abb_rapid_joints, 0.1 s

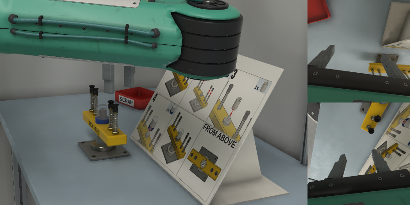R joints 85 24 -80 123 90 -100 148, 412 -30 204, 0 -1 -100, 75 66 -1, 60. L joints 82 58 -76 111 89 -99 52, 539 304 202, 0 0 -100, 0 -100 0, 110. Torso joints 665. Base. Camera 173 -1055 460, 28 92 -27, 96 -29 2
T_ROB_R: MoveAbsJ [84.9,23.7,-80.2,122.8,90.2,-99.7,147.5], vmax, fine, tool0;
T_ROB_R: g_MoveTo 60.0;
T_ROB_L: MoveAbsJ [82.0,58.3,-75.7,111.3,88.7,-98.5,52.3], vmax, fine, tool0;
T_ROB_L: g_MoveTo 110.0;
Set_torso [665.1];
Set_base [0.0,0.0,0.0];

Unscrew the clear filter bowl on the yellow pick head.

T_ROB_R: MoveAbsJ [84.5,14.2,-81.6,116.7,87.9,-98.9,157.2], vmax, fine, tool0;
T_ROB_R: g_MoveTo 56.0;
